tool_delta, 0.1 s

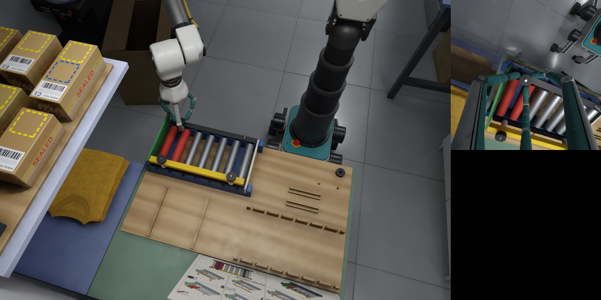R -164 904 624, 0 100 0, 93 0 -37, 31, tips 0 -22 199, 18 11 200, -20 12 200. Base. Camera 1765, -1 87 49, 100 2 0

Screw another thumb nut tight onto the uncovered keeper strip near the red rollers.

R500500500500500501481t500505500i495497500m505497500 B500500500
